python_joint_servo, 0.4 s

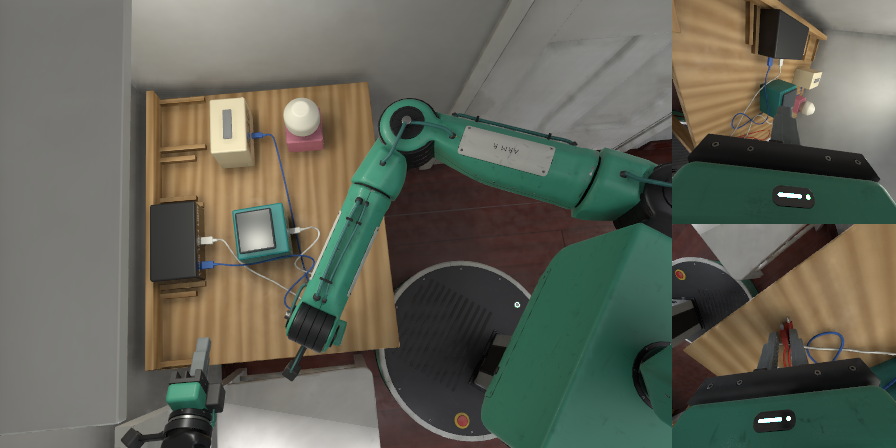R joints 79 -4 -97 91 79 -84 -7, 444 164 27, 0 -1 -100, 98 22 0, 17. L joints 46 71 -44 113 103 -46 62, 594 290 205, 47 -68 -56, 32 -46 83, 0. Torso joints 561. Base. Camera 415 134 977, 11 -19 -98, -87 -50 0
right.servo_j([1.375, -0.065, -1.695, 1.587, 1.372, -1.471, -0.120])
right.gripper.move(0.017)
left.servo_j([0.803, 1.247, -0.762, 1.968, 1.798, -0.809, 1.076])
left.gripper.move(0.000)
torso.move(0.561)
base.move(0.000, 0.000, 0.000)

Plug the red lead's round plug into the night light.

right.servo_j([1.368, -0.067, -1.700, 1.579, 1.366, -1.466, -0.124])
left.servo_j([0.802, 1.247, -0.762, 1.966, 1.799, -0.809, 1.074])
